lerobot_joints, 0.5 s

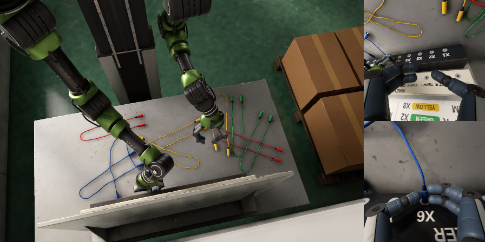R joints -38 13 69 -38 -100 -53, 478 -8 888, 15 0 -99, -7 100 -1, 11, tips 0 -14 127, 12 14 129, -12 14 130. L joints 5 -36 137 -28 -59 -98, 371 262 1061, 50 -18 -85, 34 94 0, 24, tips 0 21 129, 12 -20 131, -12 -20 131. Torso joints 807. Base. Camera 694 88 2153, -37 8 -93, 19 98 0
{"right_j1.pos": -38.4, "right_j2.pos": 13.0, "right_j3.pos": 69.2, "right_j4.pos": -37.8, "right_j5.pos": -99.5, "right_j6.pos": -53.0, "right_grip.pos": 9, "right_thumb_x.pos": 0.0, "right_thumb_y.pos": -13.8, "right_thumb_z.pos": 127.0, "right_index_x.pos": 11.5, "right_index_y.pos": 13.8, "right_index_z.pos": 129.2, "right_middle_x.pos": -11.5, "right_middle_y.pos": 14.4, "right_middle_z.pos": 129.6, "left_j1.pos": 5.4, "left_j2.pos": -36.0, "left_j3.pos": 136.9, "left_j4.pos": -28.2, "left_j5.pos": -59.3, "left_j6.pos": -98.3, "left_grip.pos": 19, "left_thumb_x.pos": 0.0, "left_thumb_y.pos": 20.7, "left_thumb_z.pos": 129.1, "left_index_x.pos": 11.5, "left_index_y.pos": -20.2, "left_index_z.pos": 130.6, "left_middle_x.pos": -11.5, "left_middle_y.pos": -20.2, "left_middle_z.pos": 130.6, "t1.pos": 807.1, "forward.pos": 0.0, "left.pos": 0.0, "turn_left.pos": 0.0}

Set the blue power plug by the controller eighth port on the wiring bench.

{"right_j1.pos": -37.5, "right_j2.pos": 8.1, "right_j3.pos": 80.4, "right_j4.pos": -38.9, "right_j5.pos": -104.0, "right_j6.pos": -57.4, "right_grip.pos": 20, "right_thumb_x.pos": 0.0, "right_thumb_y.pos": -21.3, "right_thumb_z.pos": 129.8, "right_index_x.pos": 11.5, "right_index_y.pos": 20.5, "right_index_z.pos": 130.8, "right_middle_x.pos": -11.5, "right_middle_y.pos": 20.6, "right_middle_z.pos": 130.5, "left_j1.pos": 5.3, "left_j2.pos": -36.0, "left_j3.pos": 136.9, "left_j4.pos": -28.2, "left_j5.pos": -59.3, "left_j6.pos": -98.2, "left_grip.pos": 19, "left_thumb_x.pos": 0.0, "left_thumb_y.pos": 21.0, "left_thumb_z.pos": 129.2, "left_index_x.pos": 11.5, "left_index_y.pos": -20.1, "left_index_z.pos": 131.0, "left_middle_x.pos": -11.5, "left_middle_y.pos": -20.1, "left_middle_z.pos": 131.0, "t1.pos": 807.0, "forward.pos": -0.2, "left.pos": 0.0, "turn_left.pos": 0.0}
